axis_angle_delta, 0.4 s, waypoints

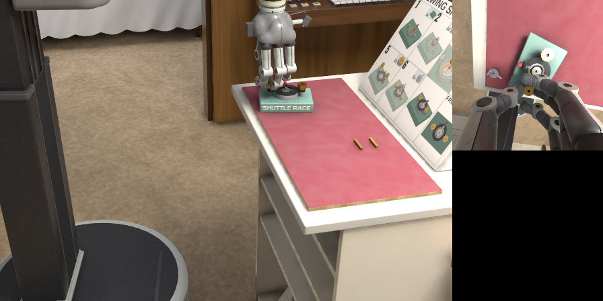R 524 0 78, 0 0 -100, 33 -95 0, 17, tips 0 -19 176, 30 -4 167, 0 21 178, -30 -4 167. Base. Camera 386 -1414 717, 2 86 -51, 100 -2 -1

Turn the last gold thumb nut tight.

position: 0.2 0.0 0.1; rotation: 0.00 0.00 -1.00 49.2; gripper: 0.2; thumb: 0.0 0.8 -0.3; index: 0.0 0.0 0.1; middle: 0.0 -1.1 -0.4; ring: 0.0 0.1 0.0
base: 0.0 0.0 0.0
